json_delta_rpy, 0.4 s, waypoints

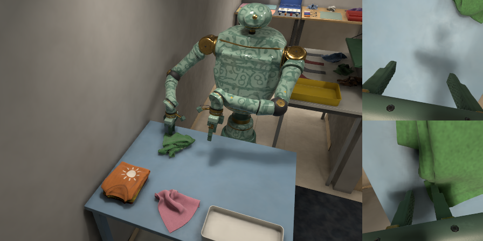R 369 -338 28, 0 0 -100, 100 9 0, 30. L 460 -48 174, 21 -3 -98, -97 -10 -20, 90. Base. Camera 1490 289 1072, -72 -36 -60, -44 90 -2

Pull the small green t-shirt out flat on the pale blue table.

{"right": {"position": {"x": 4.1, "y": 0.6, "z": -7.2}, "rotation": {"roll": -0.1, "pitch": 0.0, "yaw": 0.0}, "grip": 0.25}, "left": {"position": {"x": 0.3, "y": 0.0, "z": -0.1}}, "base": {"forward": -0.1, "left": 0.1, "turn_left": 0.0}}
